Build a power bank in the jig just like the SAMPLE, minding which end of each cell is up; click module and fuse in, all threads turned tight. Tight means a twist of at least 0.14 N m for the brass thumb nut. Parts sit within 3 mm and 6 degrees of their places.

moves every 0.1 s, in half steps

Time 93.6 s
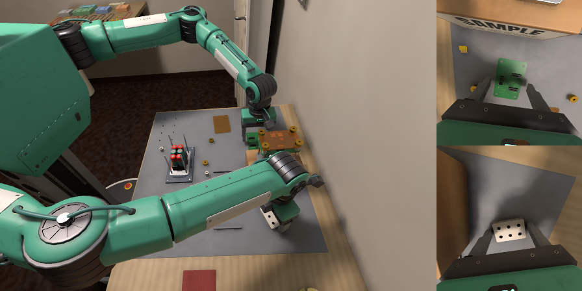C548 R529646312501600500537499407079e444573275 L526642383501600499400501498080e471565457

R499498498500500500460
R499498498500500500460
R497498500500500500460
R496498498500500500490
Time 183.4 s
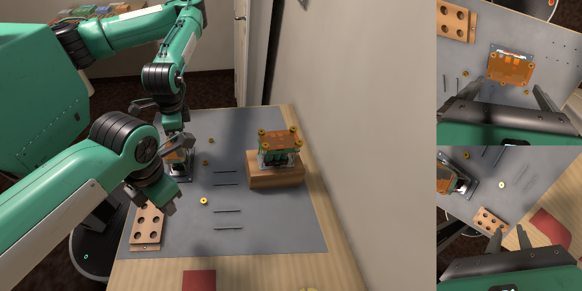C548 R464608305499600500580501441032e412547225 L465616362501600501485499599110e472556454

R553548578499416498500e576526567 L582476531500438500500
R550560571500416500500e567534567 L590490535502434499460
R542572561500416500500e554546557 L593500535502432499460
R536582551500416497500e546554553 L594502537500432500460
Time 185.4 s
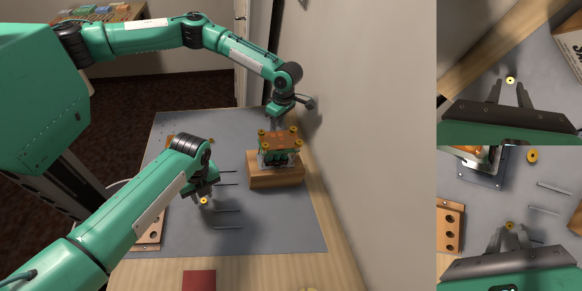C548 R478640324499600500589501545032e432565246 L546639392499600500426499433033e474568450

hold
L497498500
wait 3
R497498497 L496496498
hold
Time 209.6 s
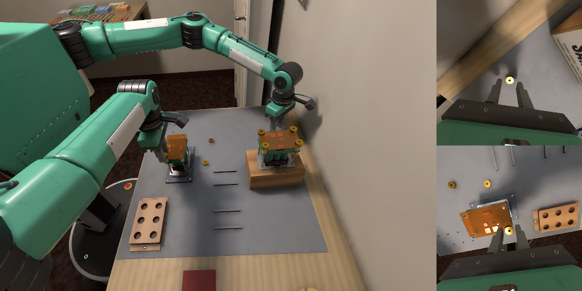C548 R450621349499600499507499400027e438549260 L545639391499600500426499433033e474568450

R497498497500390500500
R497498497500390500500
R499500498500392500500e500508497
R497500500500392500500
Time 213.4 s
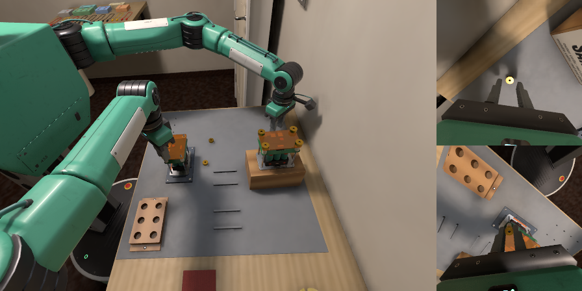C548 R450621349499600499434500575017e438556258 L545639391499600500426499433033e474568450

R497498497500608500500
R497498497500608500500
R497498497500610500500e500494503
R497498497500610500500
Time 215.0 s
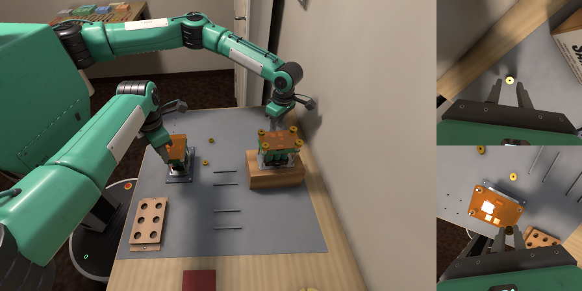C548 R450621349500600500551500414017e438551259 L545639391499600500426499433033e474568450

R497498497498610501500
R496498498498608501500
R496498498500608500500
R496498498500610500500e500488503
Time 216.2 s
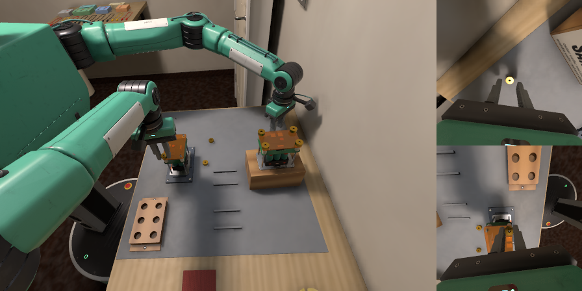C548 R450621349499600499401499484017e438545260 L545639391499600500426499433033e474568450

R496498498500500500510
L497502500500494500500
R499496498 L496506498500488500500
R499492498 L497516497502484499500
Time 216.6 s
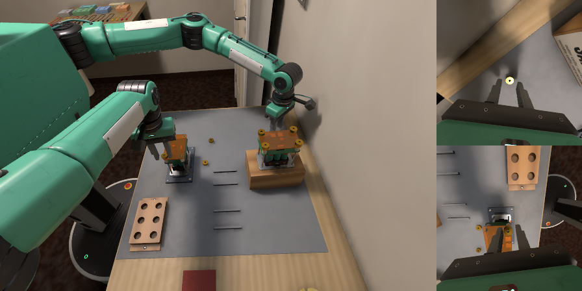C548 R450621349499600499401499484027e438545260 L545640391499600499429499430033e474569450

R499486498 L497522497500484497500
R497484500 L497520500499490498500
R497486500 L497512500500496500500
L497506500
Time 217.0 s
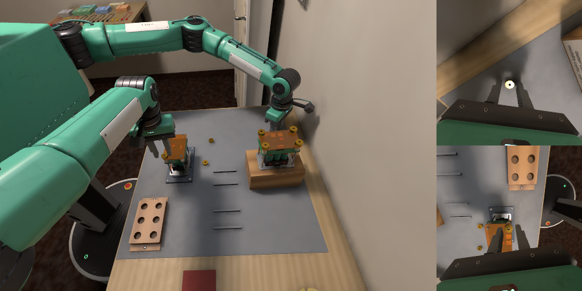C548 R450618349499600499401499484027e437543260 L545644391500600499435499424033e474571449

hold
hold
L497496500500500500467
hold
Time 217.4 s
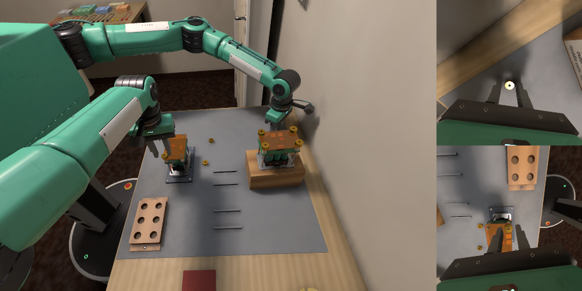C548 R450618349499600499401499484027e437543260 L545645391499600500435499424021e474571449

hold
hold
hold
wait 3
R498478488502498499500 L496478498500496500500
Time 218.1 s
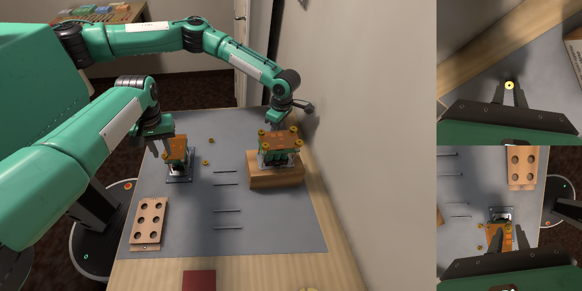C548 R450618349499600499401499484027e437543260 L545644391499600500435499424019e474571449

R498456476502496499500 L492456496500488500500
R499446444500494500500 L479436494499476498500
R500448415500492500500 L463426489499468498500
R499456398500492500500 L449430485500464500500e495462525
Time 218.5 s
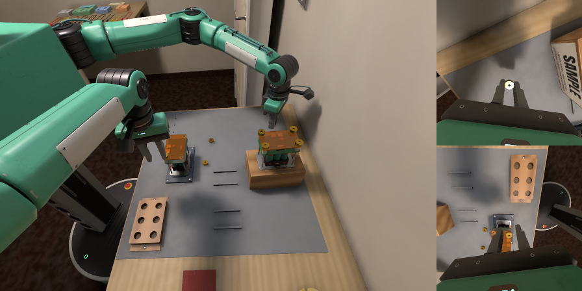C548 R450607335500600500402500479027e430539249 L540631390501600499451499413019e472566454

R500468392500492500500 L438440481501462502500e491462523
R501478391500492500500 L431450481501462502500
R500484389499492498500 L426458482500462500500
R500490389499492498500 L424462482498462501500
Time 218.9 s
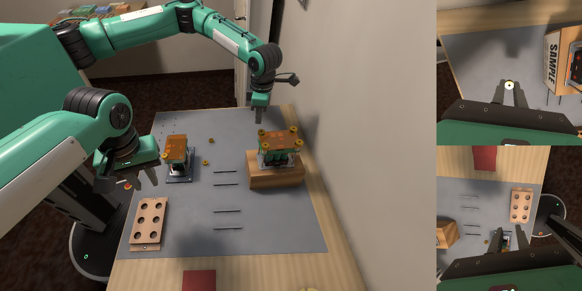C548 R451602311500600500404500473027e414540229 L525621386501600500478500402019e469559461

R500498389500492500500 L420466480498462501500
R500506392498492501500e426518441 L418472479500462500500e491482518
R499514403497492500500e435516452 L418476479501462502500e492482512
R498518434 L418478479500462503500e493484511
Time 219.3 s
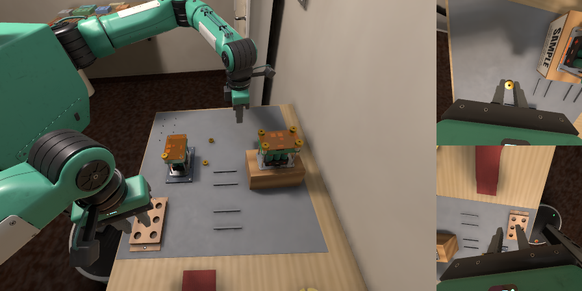C548 R451604289500600500406500467027e397544215 L507615382501600500507500400019e467555466

R499520464500498500500 L417478480498462501500
R500512487 L417482480500462500500
L417486480500462500500
R498498501 L415488478498462501500
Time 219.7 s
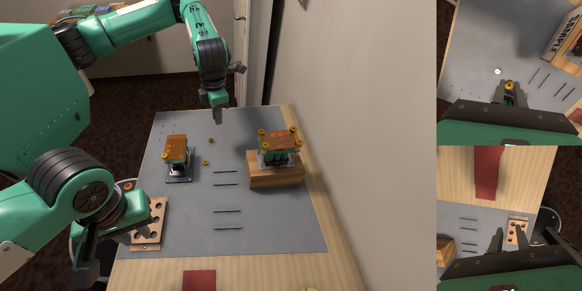C548 R451607286500600501406500467027e394546213 L489612378501600500536499407019e465552468

L415490478498462501500
L415494478500462500500e504486489
L414498480501462502500
L418504482500464503500
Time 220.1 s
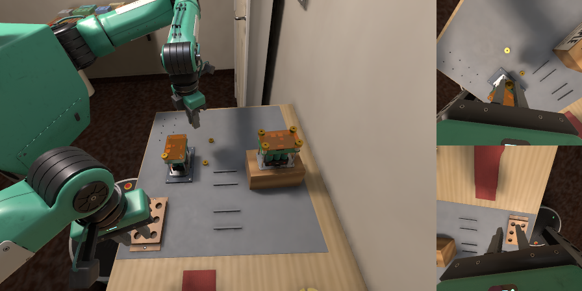C548 R451607286500600501406500467027e394546213 L471611373501600500561500421019e466550466

L428512484498468501500
L456522490500478500500
L481524495500488500500
L494516499
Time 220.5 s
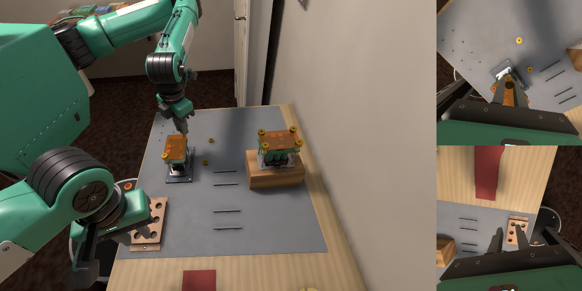C548 R451607286500600501406500467027e394546213 L463616371501600500572499430019e468551464

hold
hold
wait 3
R500500503
hold
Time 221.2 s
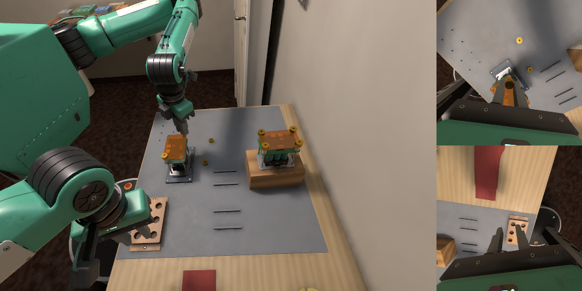C548 R451607287500600501406500467027e394546213 L463616371501600500572499430019e468552464

hold
R498498501
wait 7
L498500501
L498504501
L498508501
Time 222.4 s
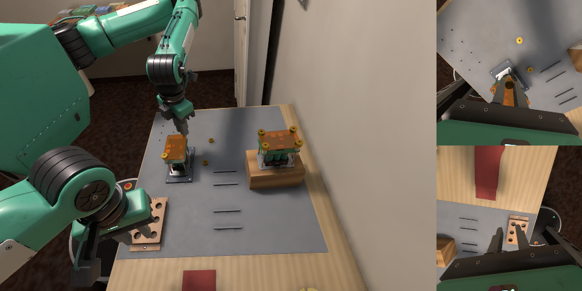C548 R451607287500600501406500467027e394546213 L463616371501600500572499430019e468552464

L498508501
L498506501
L498506501
L498508501
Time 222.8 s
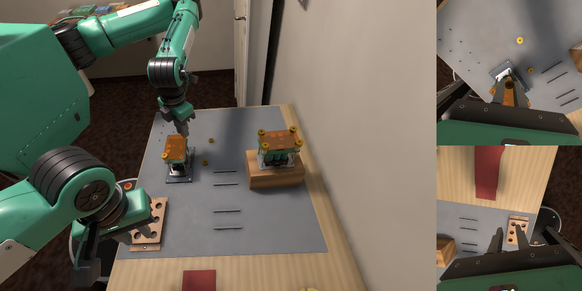C548 R451607287500600501406500467027e394546213 L463618371501600500572499430019e468553464

L498508501
hold
L498498501
hold
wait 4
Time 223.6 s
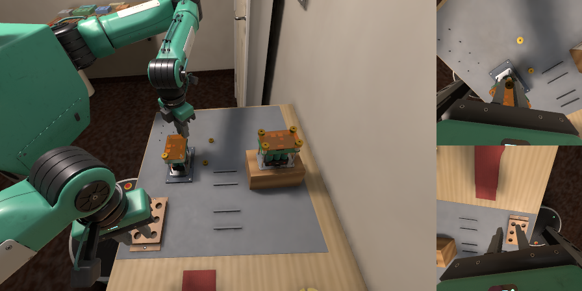C548 R451607287500600501406500467027e394546213 L463619371501600500572499430019e468553464

L498498501500546500500
L498498501500592500500
L498498501500608500500e501500494
L497498500502608499500
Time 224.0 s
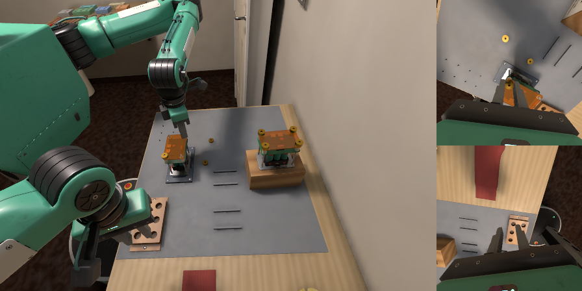C548 R451607287500600501406500467027e394546213 L463619371501600500524500403019e468554464

L497498500502608499500
L499500498501610502500
L498500501501610502500e500500497
L499498498500610500500
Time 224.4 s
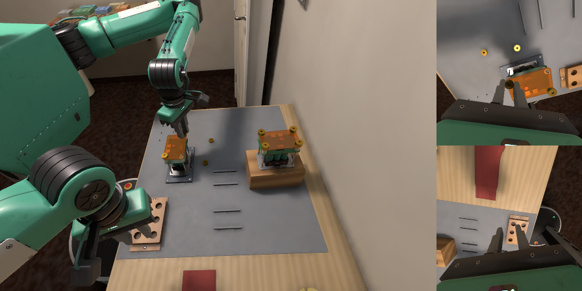C548 R451607287500600501406500467027e394546213 L463619372501600500454500411019e468554464

L499498498500608500500
L497500500500608500500
L497500500500610500500e502502499
L499498498500610500500
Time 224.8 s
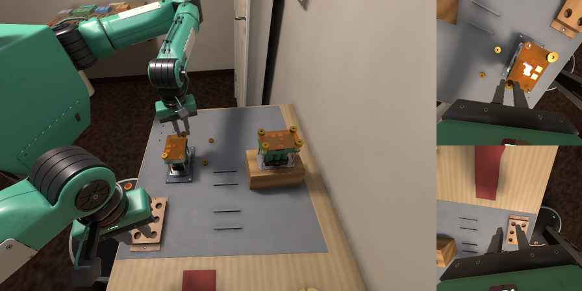C548 R451607287500600501406500467027e394546213 L463619372501600500401501485019e468555464

L499498498500608500500
L497500500500608500500e500502497
L497500500500610500500
L496498498500610500500
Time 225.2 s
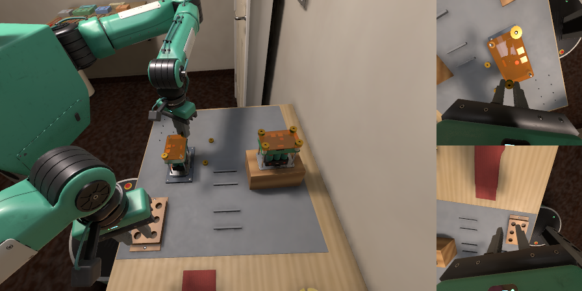C548 R451607287500600501406500467027e394546213 L463619372501600500422501563019e468556464

L497498500500610500500e500500497
L497500500500610500500
L496498498500608500500
L497498500501608502500
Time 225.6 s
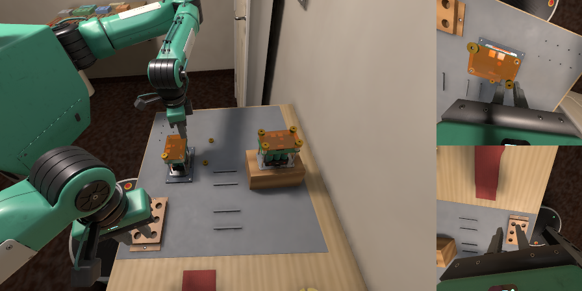C548 R451607287500600501406500467027e394546213 L463619371501600500484500599019e468556464

L497500500501608502500e502500496
L497500500500610500500
L497498500500610500500
L497498500500608500500e500500497
